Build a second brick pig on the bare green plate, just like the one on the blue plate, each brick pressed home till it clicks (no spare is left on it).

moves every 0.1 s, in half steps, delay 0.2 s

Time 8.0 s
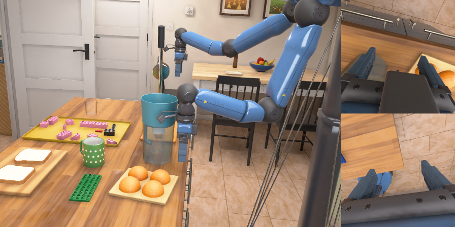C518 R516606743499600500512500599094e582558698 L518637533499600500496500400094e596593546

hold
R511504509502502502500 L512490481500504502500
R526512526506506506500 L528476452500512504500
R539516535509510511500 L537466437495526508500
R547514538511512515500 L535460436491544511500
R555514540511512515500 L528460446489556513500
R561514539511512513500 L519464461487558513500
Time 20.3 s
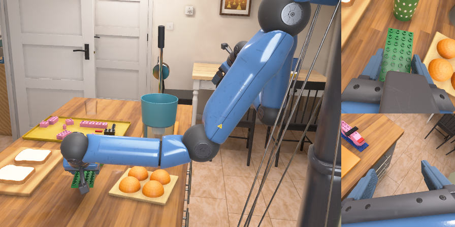C518 R565587648477568570574466558094e599597548 L440631488488567573599500515062e525587448

L515456414502442500500
L515458414500442500500
L517458414500440500500
L519460412500440500500
L525462414500440500500
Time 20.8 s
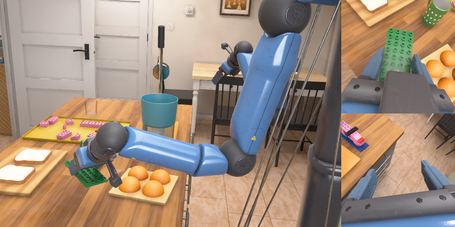C518 R565587648477567570574466558094e599597548 L445618465452567557576500564062e548595446

L529464414500440500500
L533466414500440500500
L537468414500440500500
L541468414500440500500
L543470414500440500500
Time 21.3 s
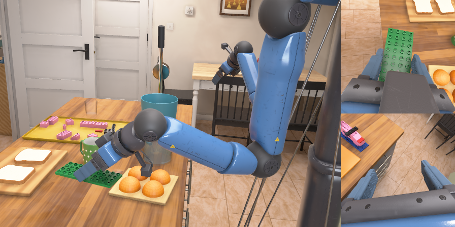C518 R565587648477567570574466558094e599597548 L453608441429567522529500596062e565597448

L547472416500440500500
L551472416500440500500
L553474416500440498500
L555474417498440498500
L559474417498440498500
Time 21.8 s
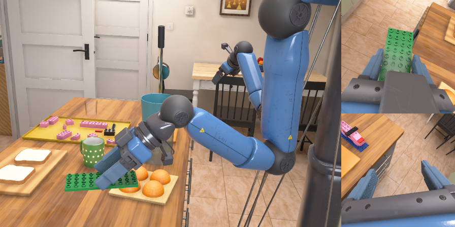C518 R565587648477567570574466558094e599597548 L466599417428567481473499596062e575596452

L561476419500440500500
L563476419500440500500
L567478421500440498500
L567478423500440498500
L569478423498440498500
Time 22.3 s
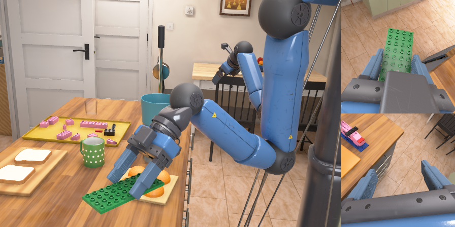C518 R565587648477567570574466558094e599597548 L483592395450567445425499567062e575596452

L569478427500440498500
L563482435500446498500
L552486450500456498500
L534490468500472498500
L514496486500488500500
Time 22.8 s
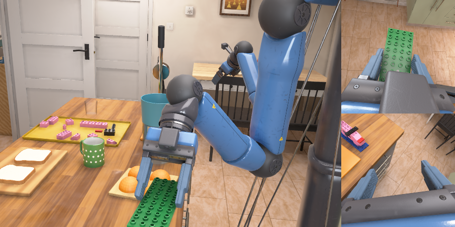C518 R565587648477567570574466558094e599597548 L501586376485567427402499519062e566597449

L504498496
hold
hold
B500499500
B500497500
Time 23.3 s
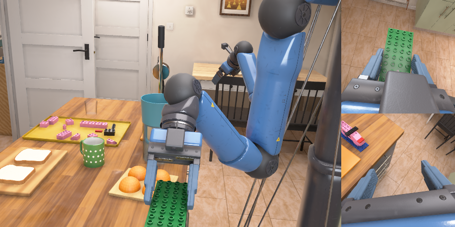C518 R565587648477567570574466558094e599597548 L505585373492567426401499510062e563597447

B500494500
B501491501
B501488501
B501485501
B502482502
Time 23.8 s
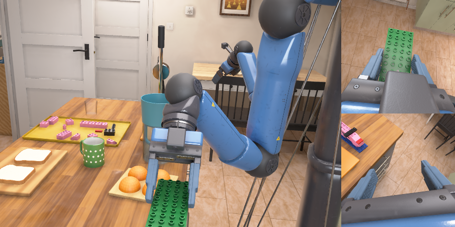C518 R565587651476567570574466558094e599597550 L505586376492567426401499510062e563597449

B502480502
B502477502
B502475502
B503472503
B503469503
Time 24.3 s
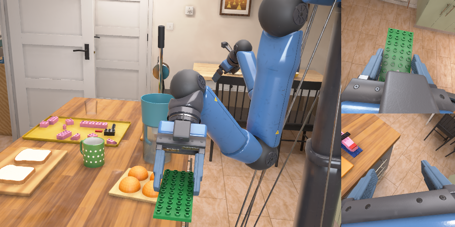C518 R567587662476567570574466558094e601597560 L508586386492567426400499510062e566597459

B503466503
B503464503
B503462504
B503460504
B504457504
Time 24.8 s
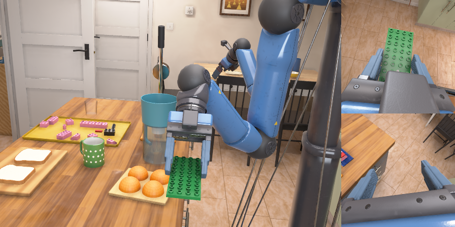C518 R568587680475567570573466559094e604597578 L514585403493567426400499509062e570597476

B504455504
B504453504
B504451504
B505449505
B505447505
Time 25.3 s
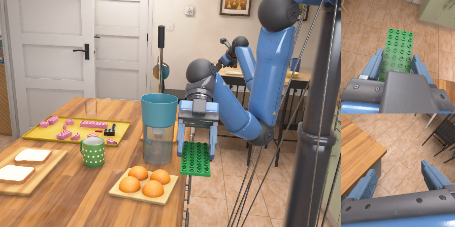C518 R571587703474567569572466560094e608597601 L520586426494567426400499507062e575597500

B505446505
B505445505
B505443506
B505441506
B505440505
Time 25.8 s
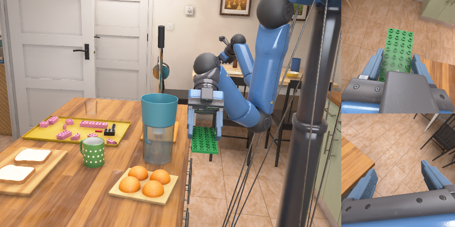C518 R573587733473567569571466562094e612597631 L528585455496567426400499505062e581597529

B505439505
B506438506
B506438506
B506437506
B505436506
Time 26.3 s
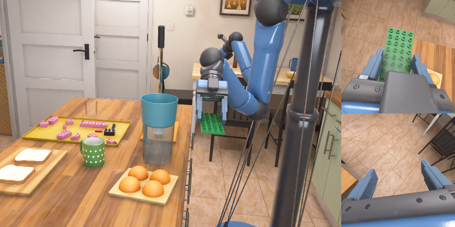C518 R574587766471567568569466563094e616597664 L536585487498567426400499503062e587597561

L500500500 B506436506
B506436506
B506435506
B505435506
B506436506
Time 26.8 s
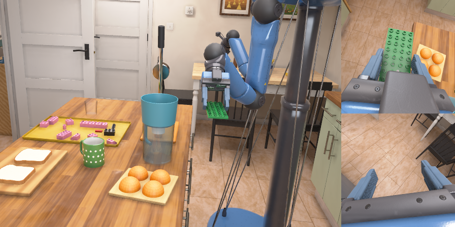C518 R575587800470567567568466565094e619597700 L543585520499567426400499500062e593597596

B506436506
B506436506
B505437506
B505437505
B506438505
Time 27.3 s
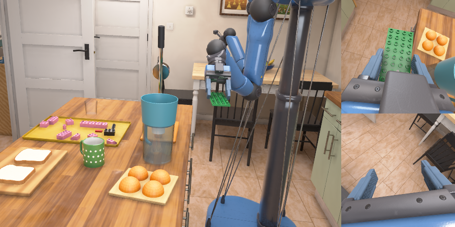C518 R575587835468567566566466567094e621597736 L550585555501567426400499498062e598597632

B506439506
B505440506
B505441505
B505443505
B505444505
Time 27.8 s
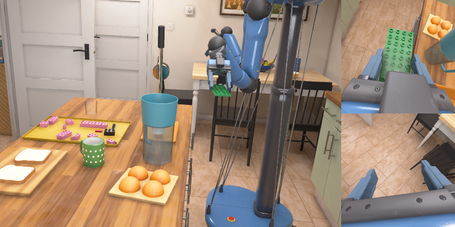C518 R575587868467568566565466568094e623597770 L555585587503567426400499496062e602597665

B505446505
B505447505
B505449505
B504450505
B504453505
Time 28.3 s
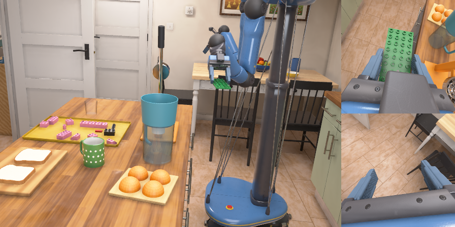C518 R574587898465568565564466569094e624597801 L560585617504567426400499494062e605597696

B504455504
B504457504
B503459504
B503461504
B503463503
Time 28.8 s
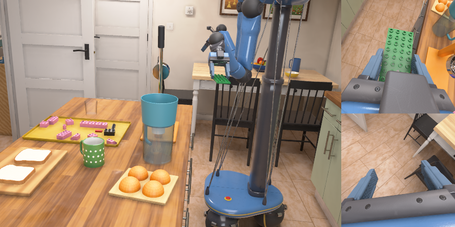C518 R572587923464568564562466570094e624597827 L563585641505567426400499492062e607597722

B503466503
B503469503
B503471503
B503474502
B502477502
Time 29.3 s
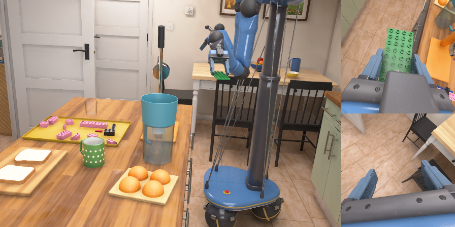C518 R571587941463568564562466571094e624597847 L565585660506567426400499491062e608597742

B501480502
B501482502
B502485501
B501487501
B501490501
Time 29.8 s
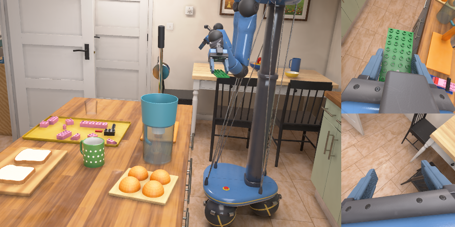C518 R570587953463568564561466572094e623597860 L566585671507567426400499490062e609597754

B501494501
B500497500
hold
hold
hold
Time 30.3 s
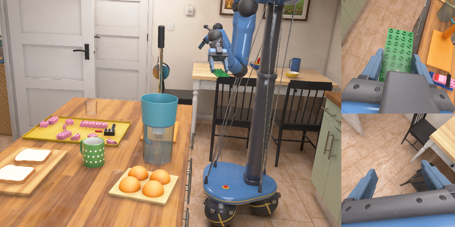C518 R570587957463568564561466572094e623597864 L566585675507567426401499490062e609597759

hold
hold
hold
B501500500
B504500500
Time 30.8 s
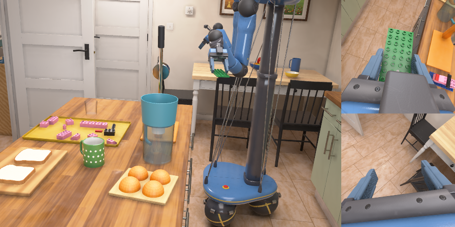C518 R570587956463567564561466572094e623597864 L567585674507567426401499490062e609597759

B507500500
B511500500
B514501500
B517501500
B519500500
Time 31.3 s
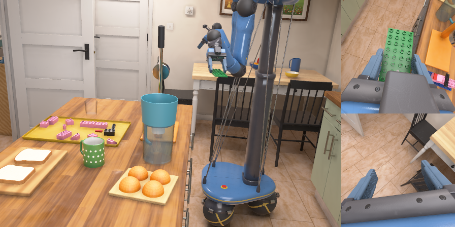C518 R567587956463567564561466572094e621597865 L564585675507567426401499490062e606597759

B522500500
B524500500
B527501499
B529501499
B531501500
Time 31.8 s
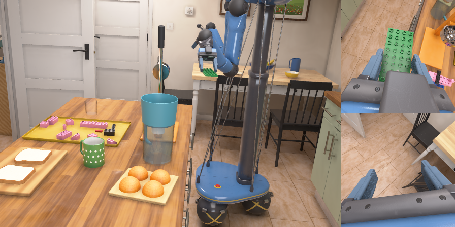C518 R555587957463567564561466572094e609597865 L551585676507567426400499490062e595597760

B533500500
B536500500
B538501500
B539501500
B540501499
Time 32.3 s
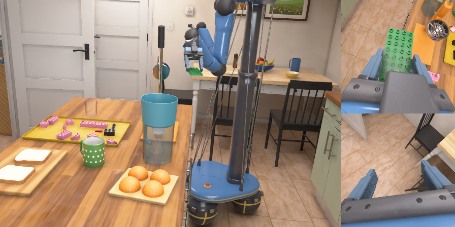C518 R536587959463567564561466572094e591597867 L533585677507567426400499490062e577597761

B541500499
B542501500
B542501500
B543501500
B543500500
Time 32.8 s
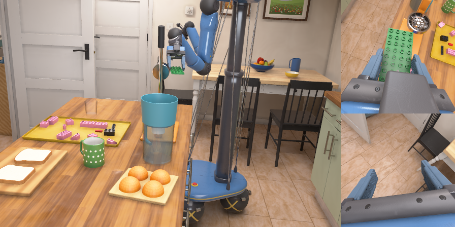C518 R513587960463567564561466572094e569597868 L509585679507567426400499490062e554597763

B544501500
B543501499
B543501499
B542500500
B541501500
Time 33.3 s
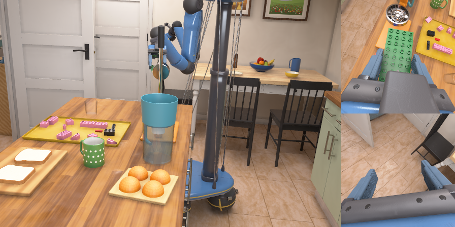C518 R489587963463568564561466571094e545597870 L485585681507567426400499491062e530597765

B540501500
B539501499
B538500500
B536500500
B534501500
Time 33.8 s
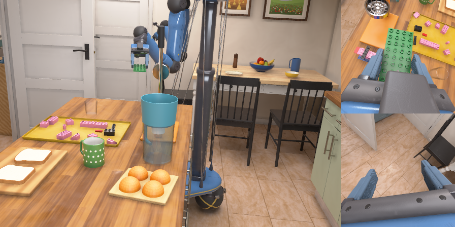C518 R467587964463567564561466571094e522597872 L462585683507567426400499491062e507597766

B532501499
B530501500
B528500500
B525500500
B523500499
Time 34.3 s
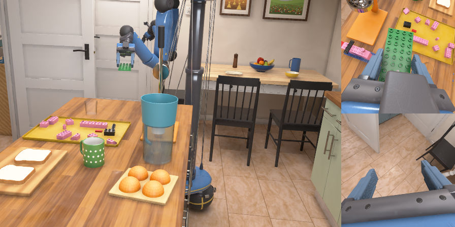C518 R448587966463568564561466571094e503597874 L444585684507567426400499491062e488597768

B520501500
B517501500
B514500500
B511500500
B508500500
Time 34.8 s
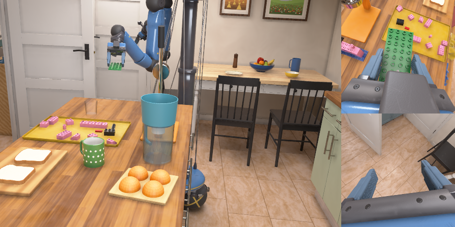C518 R437587967463568564561466571094e491597875 L432585685507567426400499491062e476597769

B505500500
hold
hold
hold
hold
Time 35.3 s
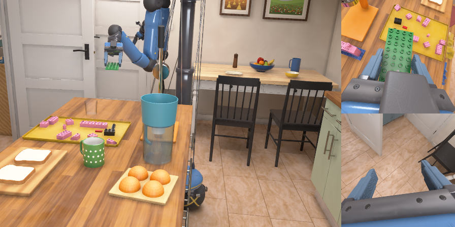C518 R434587967463568564561466571094e487597875 L429585686507567426400499491062e472597769

hold
hold
hold
R500506500 L500504500
R502516500e500516500 L500516500e500516500
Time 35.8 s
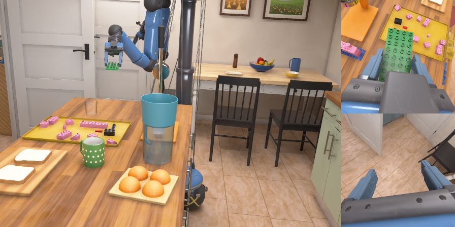C518 R434587967463567564561466571094e487597875 L429585685506567426400499491062e472597769

R502528500e497532504 L502528500e498532498
R500536500e500542502 L502538500e498540500
R498544500e503540496 L500546500e504540503
R498550500e503540493 L498550500e505540505
R500544500e503540496 L500542500e502540502
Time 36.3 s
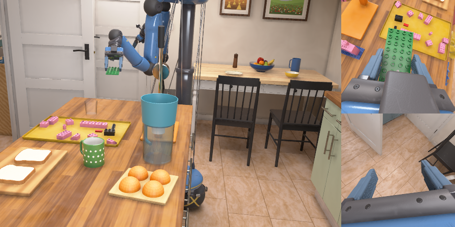C518 R434595967463567564561466571094e487603875 L429593685506567426400499491062e472603770

R502538500e500540500 L500536500e500540500
R502538500e500540500 L500538500e500540500
R500540500e500540500 L500540500e500540500
R500540500e500540500 L500540500e500540500
R500540500e500540500 L500538500e500540500
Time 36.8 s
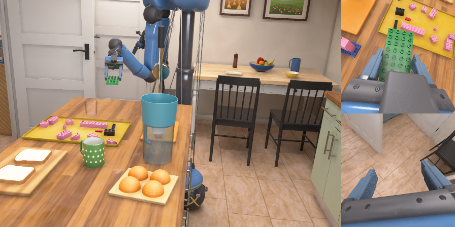C518 R434607967463567564561466571094e488614874 L429605685506567426400499491062e473614770

R500538500e500540500 L500538500e500540500
R500536500e500540502 L500538500e500540500
R500538500e500540500 L500538500e500540500
R500538500e500540500 L500538500e500540500
R500538500e500540502 L500536500e498540500
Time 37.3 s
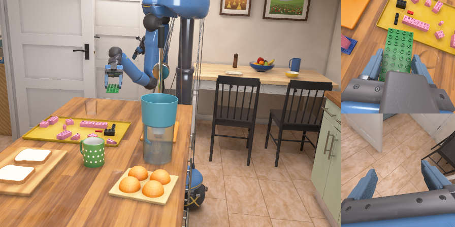C518 R434618967463567564561466571094e488625874 L429617685506567426400499491062e473625770

R500538500e500540502 L500536500e498540498
R500532500e497540506 L500532500e496540497
R500522500e494536509 L502522500e493534495
R500510500 L502510500
L500502500
